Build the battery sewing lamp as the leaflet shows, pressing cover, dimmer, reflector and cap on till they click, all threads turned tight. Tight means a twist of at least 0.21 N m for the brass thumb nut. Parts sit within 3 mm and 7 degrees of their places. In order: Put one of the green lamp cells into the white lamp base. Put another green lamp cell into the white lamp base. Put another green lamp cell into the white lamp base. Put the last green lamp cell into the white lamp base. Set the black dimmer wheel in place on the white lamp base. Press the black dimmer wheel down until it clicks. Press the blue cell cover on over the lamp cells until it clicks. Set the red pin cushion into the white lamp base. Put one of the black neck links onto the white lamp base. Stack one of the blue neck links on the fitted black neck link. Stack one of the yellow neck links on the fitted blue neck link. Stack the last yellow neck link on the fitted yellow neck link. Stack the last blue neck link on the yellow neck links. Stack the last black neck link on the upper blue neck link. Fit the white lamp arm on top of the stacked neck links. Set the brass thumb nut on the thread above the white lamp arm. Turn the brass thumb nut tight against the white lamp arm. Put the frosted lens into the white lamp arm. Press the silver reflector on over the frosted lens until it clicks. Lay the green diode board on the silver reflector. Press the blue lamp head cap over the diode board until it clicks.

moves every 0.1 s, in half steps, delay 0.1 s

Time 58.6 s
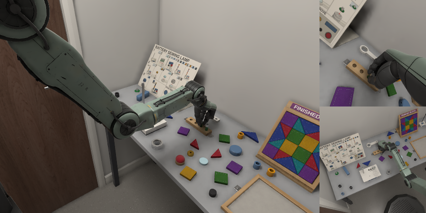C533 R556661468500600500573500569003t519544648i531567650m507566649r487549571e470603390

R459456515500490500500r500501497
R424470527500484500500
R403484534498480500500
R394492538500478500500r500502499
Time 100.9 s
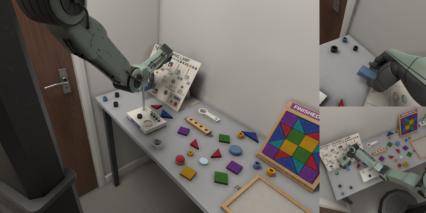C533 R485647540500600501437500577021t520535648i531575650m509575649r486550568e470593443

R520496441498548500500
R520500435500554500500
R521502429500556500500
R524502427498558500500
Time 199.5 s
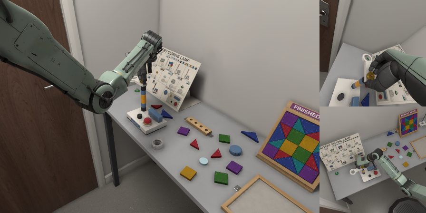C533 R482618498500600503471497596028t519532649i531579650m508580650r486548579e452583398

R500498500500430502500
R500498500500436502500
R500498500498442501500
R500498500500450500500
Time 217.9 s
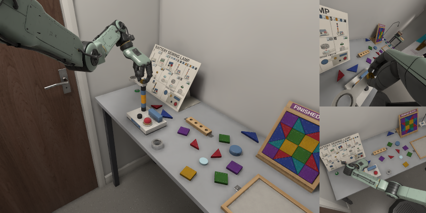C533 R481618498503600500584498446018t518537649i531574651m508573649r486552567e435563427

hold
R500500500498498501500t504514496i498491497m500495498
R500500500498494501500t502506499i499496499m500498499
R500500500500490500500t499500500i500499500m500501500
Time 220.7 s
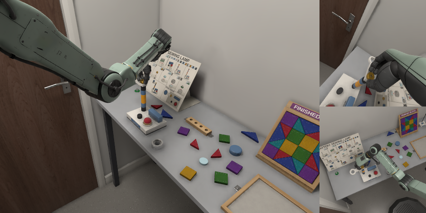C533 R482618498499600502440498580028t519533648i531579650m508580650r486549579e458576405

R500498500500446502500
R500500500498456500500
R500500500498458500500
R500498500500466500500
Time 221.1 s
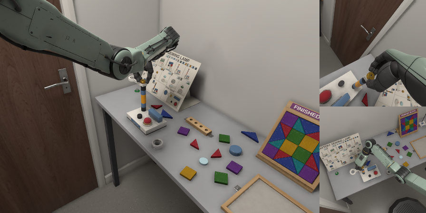C533 R482618498498600501410498544028t519533648i531579650m508580650r486549579e466557418

R500498500500484500500
R500500500500496500500
R500498500
hold
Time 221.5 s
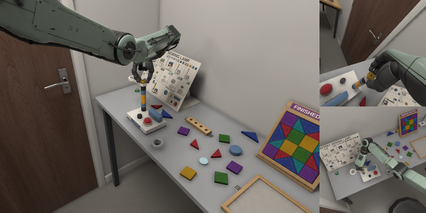C533 R482618498497600501406497533028t519533648i531579650m508580650r486549579e467553421

Rt500502500i500497500m500497500
R500500500500502500500t500504500i500495500m500494500
R500500500500504500500t500504500i500495500
R500500500500508500500t500504500i500495500m500494499
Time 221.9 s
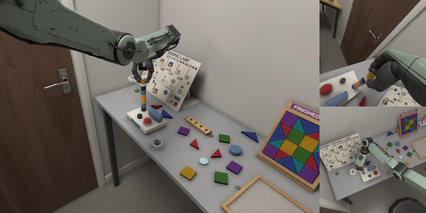C533 R482618498497600501406497534022t520535649i531576650m508576650r486549579e467554420

R500500500500516500500t500499500i500499500m500499500
R500500498500530500500t501505499i499497499m500497499r500500499
R500500498500544500500t501513497i499494498m500495498r500500496
R500500498500550500500t502518495i499491497m500492496
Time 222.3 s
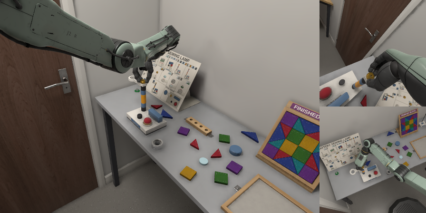C533 R482618498498600501411497546021t519535649i531575650m508574650r486549579e465561416

R498500500500558500500r500500496
R498500500500564500500t502517495i498490497m500490496r500500497
R498500500500566500500r500500497
R498500500500570500500r500501497
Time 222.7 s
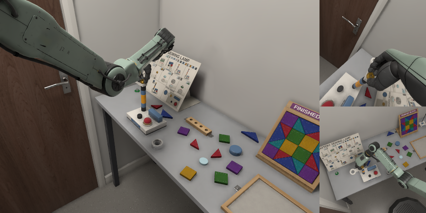C533 R482618498498600502440498580017t519538648i531574650m508574650r486549574e458575405

R498500500500572500500r500501497
R498500500500570498500
R498500500500570498500t503517495m499491497r500501497
R498500500500568500500
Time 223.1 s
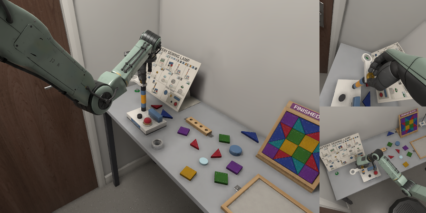C533 R482618498499600502490498599017t519537648i531574650m508574650r486550571e448586396

R498500500500568500500
R500502500500568498500r500501498
R500502500499568498500
R498500500498568500500
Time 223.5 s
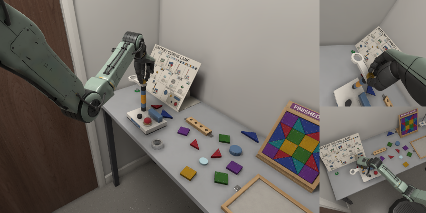C533 R482618498500600503541497591017t520537648i531574650m507573650r486551568e440590393

R498500501498570500500
R500502502498570500500
R500500500499570498500
R498500500499572498500
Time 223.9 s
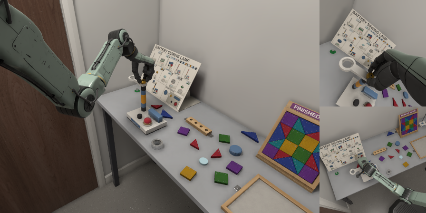C533 R481618498502600502586498551017t520537648i531574650m507573650r486551567e434587400

R500502502498572500500
R500500502498572501500
R500500500498572500500
R500500502498570500500
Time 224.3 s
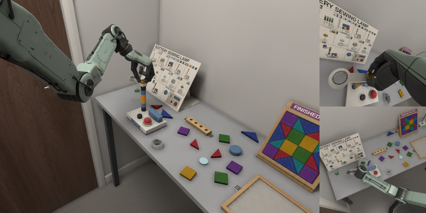C533 R481618498502600501600498505017t520537648i531574650m507573650r486551567e433580410

R500500502500564500500
R500500500500558502500
R500500500500548502500
R500500500498528500500t500517495i498490497
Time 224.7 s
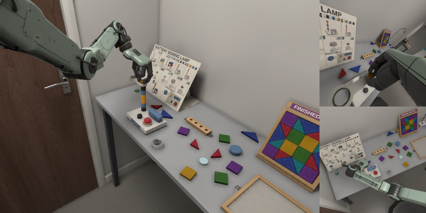C533 R481618498502600499590498456017t520537648i531574650m507573650r486551567e434567424

hold
Rt500512497i499493498m501495498
hold
Rt500508498i499495499m500496499
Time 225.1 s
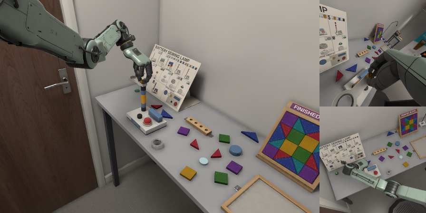C533 R481618498503600498584497445017t520537648i531574650m507573650r486551567e435561428

R500500500502498500500t500503499i499498499m499499499
R500500500500496500500t499500500i499500500m499500500
R500500500500490500500t500499500i500501500
R500500500500482500500i500501500m500501500
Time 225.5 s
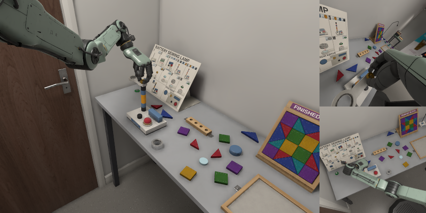C533 R481618498503600498584497446019t520536649i531575650m507573650r486551567e435562427

R500502500500464500500t500499500i500501500m500501500
R500500500500448500500t500497500i500503500m500504500
R500500500500438500500t500496500i500504500m500505500
R500500500502432500500
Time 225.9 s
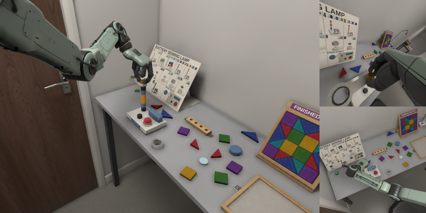C533 R481618498502600499595497470023t520534649i531577650m507576650r486551567e433571420

R500500498502430500500t500500499m500503500r500499502
R501500496500430500500t500501500m501501500r500499506
R500502498500430500500r500499508
R500502498502430500500r500499507
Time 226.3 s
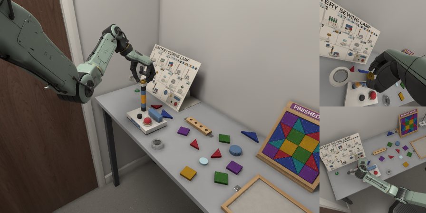C533 R481618498502600500597498524029t520532648i531580650m507580650r486550569e433584406

R500500498502428500500r500499506
R502500500502428500500r500498504
R502500500502430500500t499500500r500499503
R502502499500432500500
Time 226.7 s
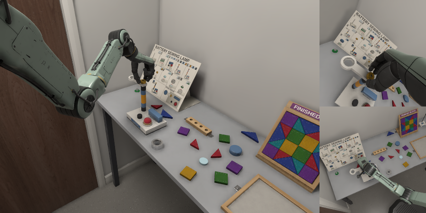C533 R481618498502600502570497571028t520533649i531580650m508580650r487549578e436589395

R502500500500434502500r500500501
R502500500501434502500
R502500500501432502500
R502502500500430502500
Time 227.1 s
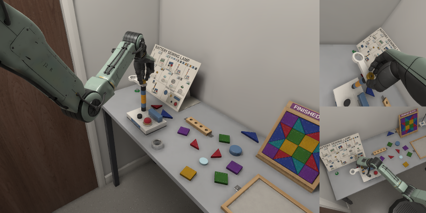C533 R481618498502600503525497597028t519533649i531580650m508580650r487548580e442589393

R502500500500430502500
R502500500500428502500
R500500500499428504500
R500500500497430503500
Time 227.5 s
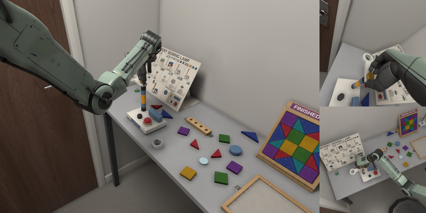C533 R482618498500600503465497594028t519533649i531580650m508580650r487548580e454581400

R502498500498432501500
R502498500500434502500
R500498500500440502500
R500500500500450500500
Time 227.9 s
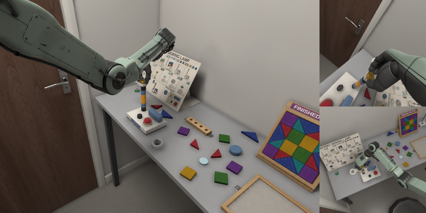C533 R482618498498600502427497568028t519533649i531580650m508580650r487548580e461571409

R500500500500456500500
R500498500498460500500
R500496500498472500500
hold
